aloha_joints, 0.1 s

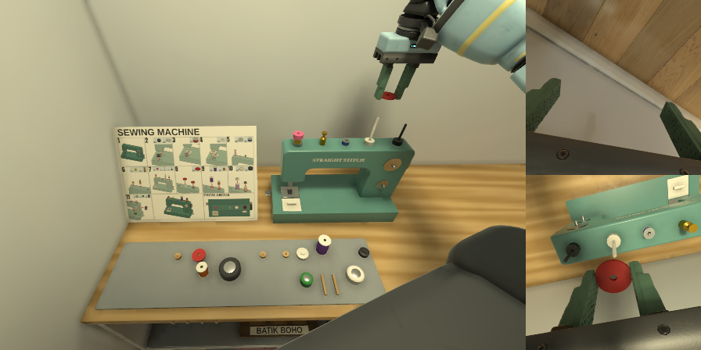R joints 123 57 -82 65 89 -111 29, 529 -505 1161, 1 1 -100, 35 93 1, 36. L joints 3 8 0 33 2 -15 90, 46 355 372, 3 12 -99, -100 1 -3, 110. Torso joints 465. Base. Head -22 43. Camera 152 -31 1389, 68 -27 -68, -38 -93 0
[0.047, 0.131, -0.003, 0.578, 0.029, -0.268, 1.579, 1.00, 2.147, 1.002, -1.430, 1.137, 1.550, -1.931, 0.504, 0.32, 0.465, 0.000, 0.000, 0.000, -0.385, 0.751]

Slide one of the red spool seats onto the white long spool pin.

[0.047, 0.131, -0.003, 0.578, 0.029, -0.268, 1.579, 1.00, 2.141, 1.004, -1.429, 1.142, 1.550, -1.926, 0.506, 0.29, 0.465, 0.000, 0.000, 0.000, -0.385, 0.751]
